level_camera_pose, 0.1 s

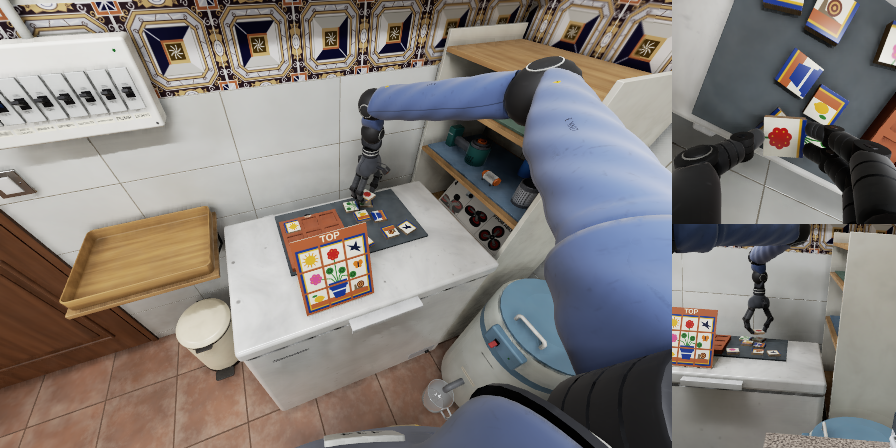R 121 681 839, 0 100 1, -70 1 -71, 51, tips 0 -37 176, 15 36 178, -15 36 177. Base. Camera 757, 0 72 70, 100 0 0
R530670460500600501430501429051t500500500i500500500m500500500 B500500500

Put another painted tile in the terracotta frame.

R521670454500600500410500457036t500508499i500494499m500494499
